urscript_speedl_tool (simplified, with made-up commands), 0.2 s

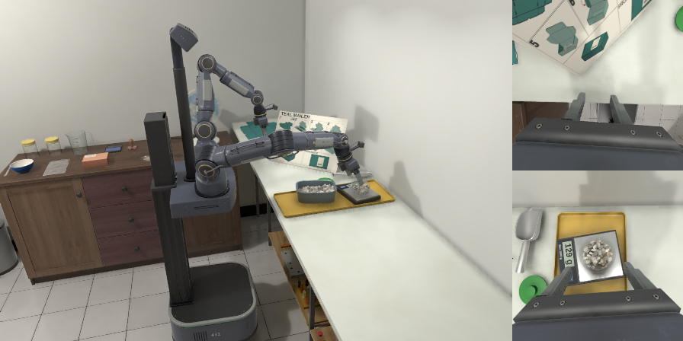R 424 822 1625, 41 90 13, 30 0 -95, 97. L 20 753 2051, 17 98 3, 15 0 -99, 46. Base. Camera 935, -2 43 90, 100 4 0

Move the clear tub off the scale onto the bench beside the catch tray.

right: speedl(in_tool([0.001, 0.001, 0.006, 0.01, 0.05, 0.00]), a=5)
right: rq_move(30)
left: speedl(in_tool([0.000, 0.000, 0.000, 0.00, 0.00, 0.00]), a=5)
left: rq_move(148)
set_base([0.000, 0.000, 0.00])
